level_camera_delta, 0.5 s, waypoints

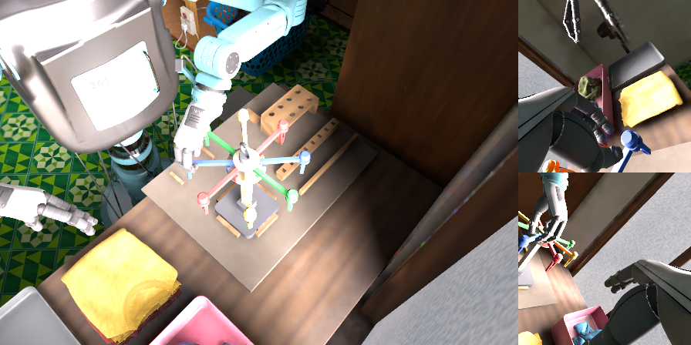R -327 638 285, 34 94 -4, 93 -34 -11, 96, tips 15 -12 123, 21 106 124, 4 106 125. L -128 708 471, -5 100 -3, 36 5 93, 18, tips 16 -29 124, 21 -64 125, 4 -60 124. Base. Camera 991, 1 85 53, 100 -2 0

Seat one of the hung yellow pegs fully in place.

R500500500m500500500 L568487446503406498518t499508500i500492500m500488501
